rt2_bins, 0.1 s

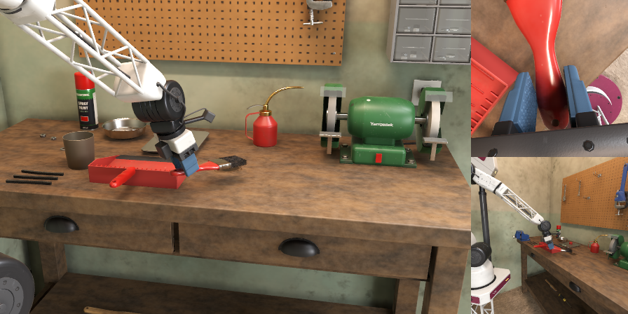R 546 210 80, 36 3 -93, 8 -100 0, 30. Camera -22 -847 551, 52 78 -35, 83 -56 0

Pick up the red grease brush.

0 126 135 140 126 139 138 251
